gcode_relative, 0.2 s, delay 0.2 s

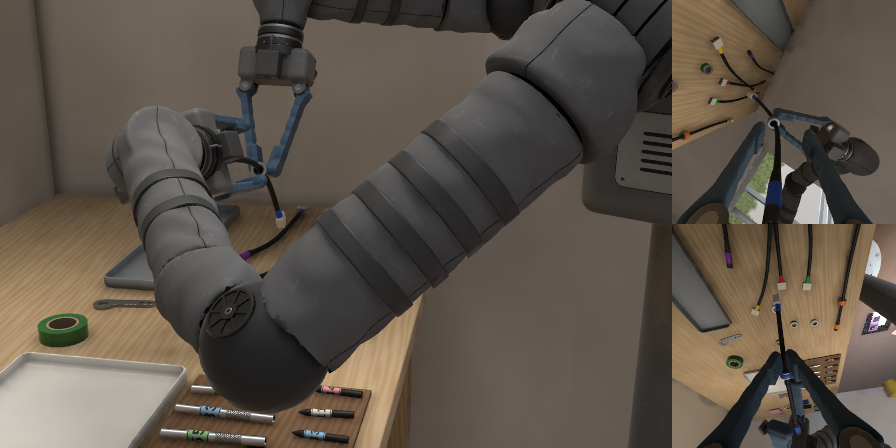R 597 22 969, -14 39 -91, -93 -36 -1, 5. L 577 87 1002, 33 -91 -24, 40 -10 91, 58. Camera -199 946 1295, 56 -76 -32, -81 -59 -1

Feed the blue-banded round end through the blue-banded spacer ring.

T1 G91 G1 X0.0 Y0.0 Z0.0 A0.0 B0.0 C0.0 S0.0
